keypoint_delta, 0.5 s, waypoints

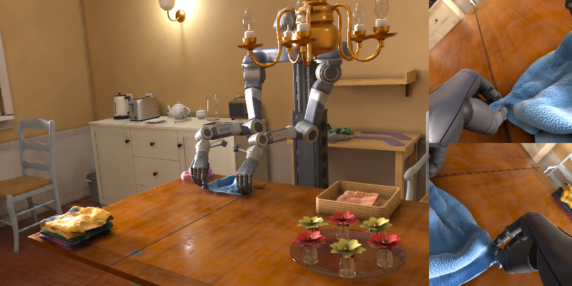R -87 566 1914, 0 100 -3, -21 -3 -98, 0, tips 19 48 121, 22 62 128, 2 49 124, -13 47 122, -28 49 109. L 87 587 1827, -2 100 -3, 58 4 82, 0, tips 15 -44 120, 16 -60 124, 4 -59 124, -13 -56 121, -28 -58 109. Base. Camera 1362, -1 19 98, 100 7 0

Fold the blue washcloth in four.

R500500500t503534477i497465484m503491495l500501500 L501502499498500498503501505t507468480i504523490m501513495r500502500l500501500 B500500500
